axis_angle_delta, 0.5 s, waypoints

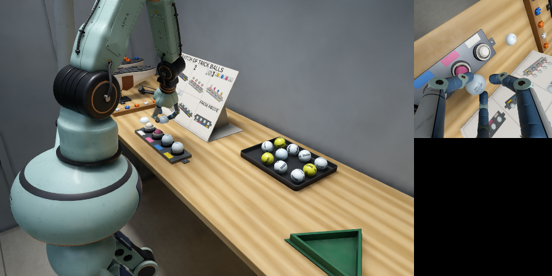R 231 332 97, -7 47 -88, 78 58 25, 35, tips 0 -28 146, 18 11 144, -23 15 146. Base. Camera -10 -802 585, 32 83 -46, 94 -35 0

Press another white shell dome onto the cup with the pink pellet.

position: -2.1 -4.6 0.3; rotation: -0.41 0.14 0.90 2.8; gripper: 2.1; thumb: 0.0 0.5 -0.1; index: 0.0 0.0 0.0; middle: 0.5 -0.7 -0.2
base: 0.0 0.0 0.0
